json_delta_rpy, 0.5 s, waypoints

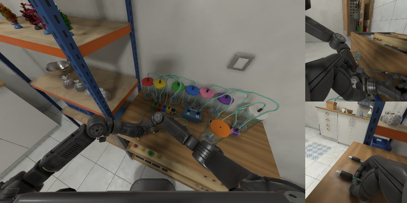R 424 81 -2, -43 22 -88, 45 89 0, 0, tips 15 31 90, 16 44 92, 5 36 58, -8 34 52, -17 33 47. L 376 77 178, 62 -36 -70, 50 87 0, 16, tips 14 -19 90, 14 -60 92, 5 -36 62, -8 -34 55, -18 -33 50. Base. Head 0 49. Camera 131 1 672, 66 0 -75, 0 -100 0

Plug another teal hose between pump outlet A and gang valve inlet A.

{"right": {"position": {"x": -0.3, "y": 0.1, "z": 78.4}, "rotation": {"roll": -0.1, "pitch": 0.0, "yaw": 0.1}, "thumb": {"thumb_x": 3.4, "thumb_y": 24.5, "thumb_z": -18.4}, "index": {"index_x": 6.4, "index_y": -23.6, "index_z": -21.3}, "middle": {"middle_x": 0.0, "middle_y": 0.0, "middle_z": -4.1}, "ring": {"ring_x": 0.1, "ring_y": -0.2, "ring_z": -3.8}, "little": {"little_x": 0.1, "little_y": 0.0, "little_z": -2.8}}, "left": {"position": {"x": -0.1, "y": 0.8, "z": 0.1}, "thumb": {"thumb_x": 0.1, "thumb_y": 0.7, "thumb_z": 1.0}, "index": {"index_x": -0.1, "index_y": 0.1, "index_z": -0.1}, "middle": {"middle_x": -0.3, "middle_y": -0.1, "middle_z": -0.3}, "ring": {"ring_x": 0.0, "ring_y": 0.0, "ring_z": 0.1}, "little": {"little_x": 0.2, "little_y": 0.0, "little_z": -0.2}}, "base": {"forward": -0.1, "left": -0.2, "turn_left": 0.0}, "head": {"pan": 0.1, "tilt": 0.0}}
